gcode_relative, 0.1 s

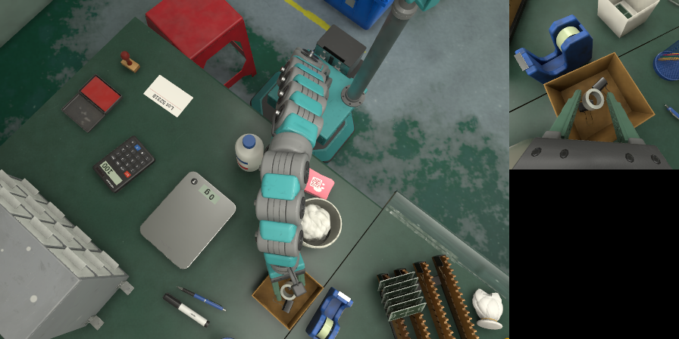R 653 372 43, 30 45 -84, 83 -56 0, 49. Camera 662 265 1060, -19 -15 -97, -64 77 0

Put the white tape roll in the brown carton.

G91 G1 X0.0 Y0.0 Z0.0 A0.0 B0.0 C0.0 S55.9
